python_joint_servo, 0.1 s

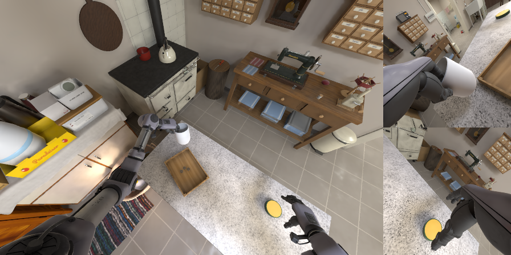R joints -46 61 126 10 -40 53, 329 -409 192, 0 0 -100, 100 0 0, 96, tips 15 -12 123, 26 105 124, 5 106 125, -16 106 122, -40 102 103. L joints 23 15 74 56 -74 -63, 573 262 137, 10 -16 -98, -55 81 -19, 0, tips 14 -38 124, 21 -51 126, 5 -54 125, -12 -43 55, -28 -40 51. Torso joints 623. Base. Head 19 60. Camera 223 22 908, 47 16 -87, 32 -95 0
right.servo_j([-0.796, 1.069, 2.198, 0.176, -0.697, 0.930])
right.gripper.move(0.096)
right.move_thumb(0.015, -0.012, 0.123)
right.move_index(0.026, 0.105, 0.124)
right.move_middle(0.005, 0.106, 0.125)
right.move_ring(-0.016, 0.106, 0.122)
right.move_little(-0.040, 0.102, 0.103)
left.servo_j([0.405, 0.260, 1.288, 0.981, -1.298, -1.105])
left.gripper.move(0.000)
left.move_thumb(0.014, -0.038, 0.124)
left.move_index(0.021, -0.051, 0.126)
left.move_middle(0.005, -0.054, 0.125)
left.move_ring(-0.012, -0.043, 0.055)
left.move_little(-0.028, -0.040, 0.051)
torso.move(0.623)
base.move(0.000, 0.000, 0.000)
head.move(0.330, 1.046)

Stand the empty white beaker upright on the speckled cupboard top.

right.servo_j([-0.797, 1.070, 2.198, 0.175, -0.697, 0.932])
left.servo_j([0.385, 0.243, 1.303, 0.922, -1.228, -1.237])
left.move_thumb(0.018, -0.066, 0.110)
left.move_index(0.019, -0.034, 0.118)
left.move_middle(0.005, -0.045, 0.121)
left.move_ring(-0.012, -0.042, 0.056)
left.move_little(-0.027, -0.040, 0.051)
head.move(0.328, 1.047)
